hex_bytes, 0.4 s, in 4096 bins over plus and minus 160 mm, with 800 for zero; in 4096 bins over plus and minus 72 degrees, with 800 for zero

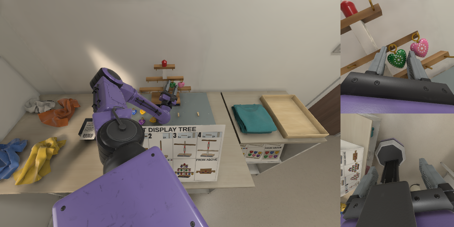R 378 319 -44, 0 100 0, 54 0 -84, 94. L 13 531 644, 25 -29 93, 81 58 -4, 45. Base. Head 57 52. Camera 710, 0 78 62, 100 0 0

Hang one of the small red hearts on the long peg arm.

80080080080080080000082880A79F80080080068A800800800800800
